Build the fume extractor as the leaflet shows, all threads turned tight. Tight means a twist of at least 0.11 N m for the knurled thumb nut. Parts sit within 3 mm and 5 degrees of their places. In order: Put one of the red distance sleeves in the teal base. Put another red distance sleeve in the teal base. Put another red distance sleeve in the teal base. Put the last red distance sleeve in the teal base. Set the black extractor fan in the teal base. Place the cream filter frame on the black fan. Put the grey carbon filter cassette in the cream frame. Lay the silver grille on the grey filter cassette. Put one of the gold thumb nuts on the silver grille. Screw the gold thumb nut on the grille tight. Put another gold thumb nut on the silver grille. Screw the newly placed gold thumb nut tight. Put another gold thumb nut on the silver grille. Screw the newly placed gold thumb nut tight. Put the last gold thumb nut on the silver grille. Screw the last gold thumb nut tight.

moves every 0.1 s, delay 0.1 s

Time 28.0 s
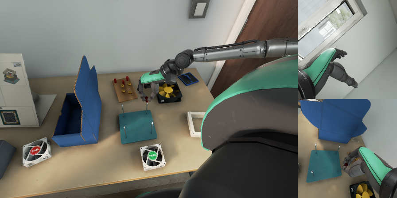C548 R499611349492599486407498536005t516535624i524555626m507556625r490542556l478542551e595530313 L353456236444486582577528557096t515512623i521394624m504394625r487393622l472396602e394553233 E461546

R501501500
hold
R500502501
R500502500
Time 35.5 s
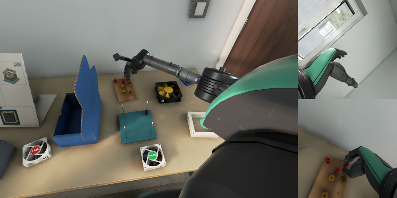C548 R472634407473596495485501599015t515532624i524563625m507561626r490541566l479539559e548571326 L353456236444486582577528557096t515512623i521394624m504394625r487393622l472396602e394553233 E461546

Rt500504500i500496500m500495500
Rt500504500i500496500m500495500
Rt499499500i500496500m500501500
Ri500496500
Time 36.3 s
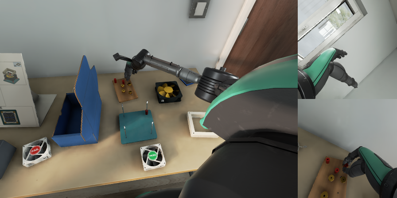C548 R472634407473596495485501599008t515532625i524553626m507558625r490541566l479539559e549571326 L353456236444486582577528557096t515512623i521394624m504394625r487393622l472396602e394553233 E461546

Rr500500497
Ri500498499m500497499l501500497
R500498500t500505499i500497499m500496498r500500497
R500488500r500500497l501501498e505493503
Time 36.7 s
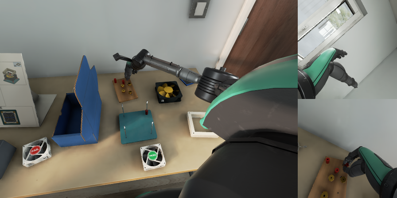C548 R472634408473596495485501599005t515535624i523554625m506558625r490540563l479539557e549571326 L353456236444486582577528557096t515512623i521394624m504394625r487393622l472396602e394553233 E461546

R500477497501499500500l500501498
R500473485501493500500r500501498
R501476470501486499500
R501479457502480498500r499501498l500501499
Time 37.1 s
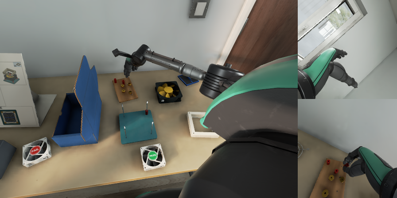C548 R472627405473596495481500598005t515535624i524553625m506557625r490541560l479540555e553568327 L353456236444486582577528557096t515512623i521394624m504394625r487393622l472396602e394553233 E461546

R501482449502476498500t499507498m500496498
R501483445502474498500t499508498i499497499m500495498r500501498l500501498
R501483444502473498500r500501498
R501483444502473498500t500508498r500501498l500501498
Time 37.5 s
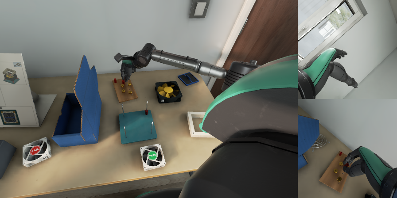C548 R473619386478597491452497588005t515536624i523553625m506557625r490542558l478541553e568563325 L353456236444485582577528557096t515512623i521394624m504394625r487393622l472396602e394553233 E461546

R501484444501473498500
R501483444501473498500
R500483445501474498500
R500484449502476498500
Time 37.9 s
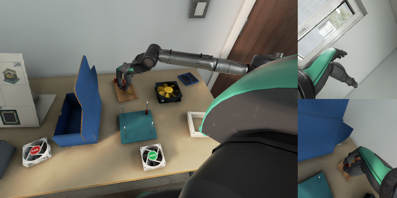C548 R474612363485598487423497564004t514536624i523553625m506558625r490543557l478542551e578556323 L353456236444485582577528557096t515512623i521394624m504394625r487393622l472396602e394553233 E461546

R500488455501478498500
R500497469500485499500
R500505483500492500500
R500507493
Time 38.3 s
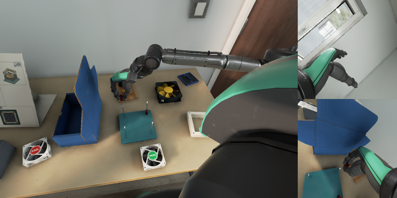C548 R474608345492599487408498539004t514536624i523553625m506558625r490543557l478542551e582552322 L353456236444485582577528557096t515512623i521394624m504394625r487393622l472396602e394553233 E461546

hold
R500500500499499500500
hold
R500499501500500500500
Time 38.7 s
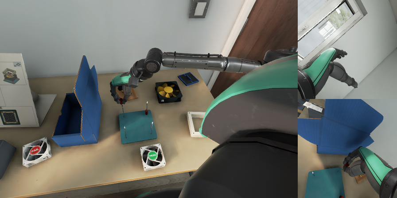C548 R474610343492599486407498536004t514536624i523553625m506558625r490543557l478542551e582552321 L353456236444486582577528557096t515512623i521394624m504394625r487393622l472396602e394553233 E461546

hold
hold
hold
R500501499
R500503499
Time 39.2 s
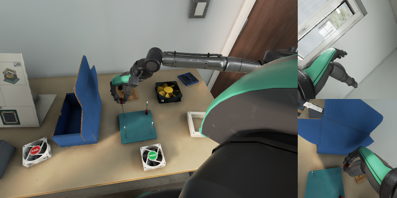C548 R474609343492599486407498536004t514536624i523553625m506558625r490543557l478542551e582552321 L353456236444486582577528557096t515512623i521394624m504394625r487393622l472396602e394553233 E461546

R500503500
R500502502
R499501501
hold
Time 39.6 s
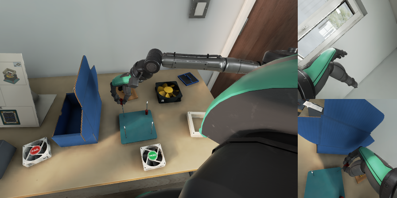C548 R474611344492599486407498536004t514536624i523553625m506558625r490543557l478542551e582553321 L353456236444486582577528557096t515512623i521394624m504394625r487393622l472396602e394553233 E461546

R499500498
R500500497i500498500m500494498r500501499
R501501498
R502501499t500506498i500499500
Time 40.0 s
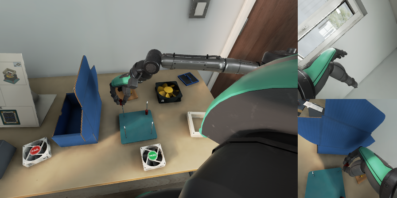C548 R474611343492599486407498536004t514536624i524553625m507558625r490543556l478542551e582553321 L353456236444486582577528557096t515512623i521394624m504394625r487393622l472396602e394553233 E461546

R503501501t500505498m499495497r500499501
Rl501499501
R500501502m499495498r500499502
R499500502l501499501
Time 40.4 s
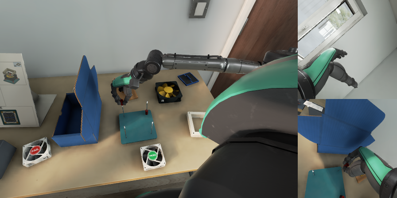C548 R474611343492599486407498536005t515535624i524553625m506557625r490542557l478541552e582552321 L353456236444486582577528557096t515512623i521394624m504394625r487393622l472396602e394553233 E461546

R498500501
R498499500
R498500498
R500500498
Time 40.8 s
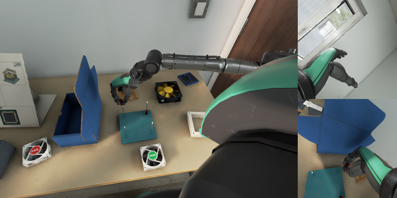C548 R474611343492599486407498536005t515535624i524553625m506557625r490542558l479541552e582553321 L353456236444486582577528557096t515512623i521394624m504394625r487393622l472396602e394553233 E461546

R501500498
R502500499
R501501500
R500501501
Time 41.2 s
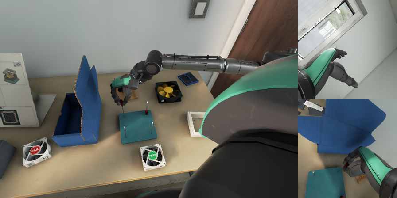C548 R474611343492599486407498536005t515535624i524553625m506557625r490542558l479541552e582553321 L353456236444486582577528557096t515512623i521394624m504394625r487393622l472396602e394553233 E461546

R500502501
hold
R500501500
hold
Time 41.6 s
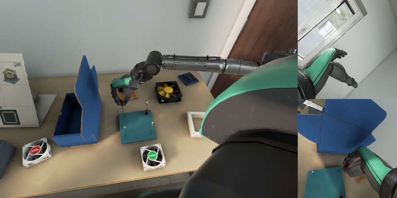C548 R474612343492599486407498536005t515535624i524553625m506557625r490542558l479541552e582553321 L353456236444486582577528557096t515512623i521394624m504394625r487393622l472396602e394553233 E461546

hold
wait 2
R501509500t499505499i499499499l500500501
R501519499
R501531499e496508500
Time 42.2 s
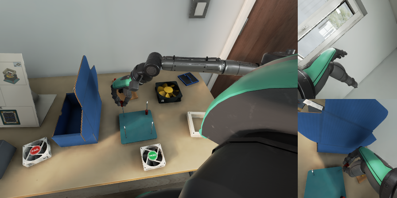C548 R474615343492599486407498536005t514535624i523553625m506557625r490542558l479541553e582554321 L353456236444486582577528557096t515512623i521394624m504394625r487393622l472396602e394553233 E461546

R500536500
R500535500
R501531499
R500522499
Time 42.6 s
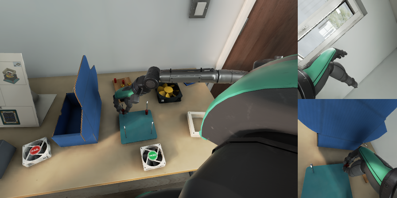C548 R474628343492599486407498536005t514535624i523553625m506557625r490542558l478541553e580558321 L353456236444486582577528557096t515512623i521394624m504394625r487393622l472396602e394553233 E461546

R500514500
R500507500
hold
hold
